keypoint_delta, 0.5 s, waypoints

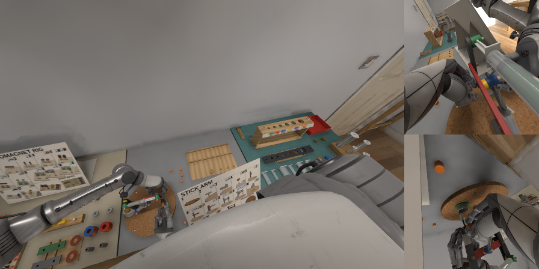R -193 771 127, -26 0 97, -62 76 -16, 6, tips 17 38 133, 26 60 135, 6 61 135, -11 46 60. L -225 765 185, 8 95 -30, -97 0 -26, 11, tips 16 -37 134, 25 -64 135, 7 -64 135, -11 -65 131. Base. Head -24 52. Camera 856, 0 79 61, 100 0 0

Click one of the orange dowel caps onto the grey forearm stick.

R499501501495504500503495502t496508498i499496499m501497499r500499501 L500500500496500499505500501t500500500i500500500m500500500r500500500 B500500500
